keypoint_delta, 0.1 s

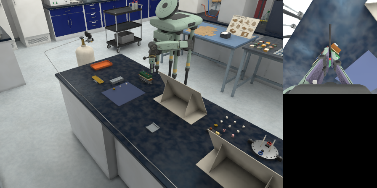R 98 904 1719, 0 100 0, -16 0 -99, 4. Base. Camera 1027, 0 56 83, 100 0 0

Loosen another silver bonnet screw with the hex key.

R499500503488500495509500505 B500500500
